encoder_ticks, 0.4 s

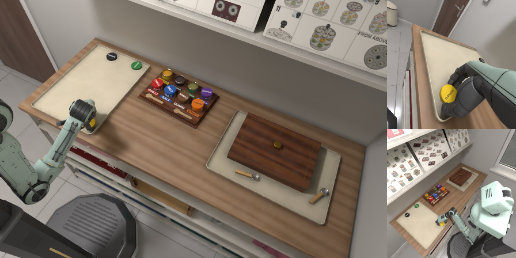R joints 15 -13 139 31 -101 -44, 394 35 22, 0 0 -100, 74 67 0, 53, tips 19 19 148, 31 91 150, 8 92 149, -13 48 75. Torso joints 645. Base. Camera -111 -641 1075, 53 17 -83, 38 -92 5
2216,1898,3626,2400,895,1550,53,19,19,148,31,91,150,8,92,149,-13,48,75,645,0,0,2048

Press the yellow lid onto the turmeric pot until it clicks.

2221,1946,3652,2412,828,1587,39,20,25,148,31,87,150,8,90,149,-13,49,72,645,0,0,2048
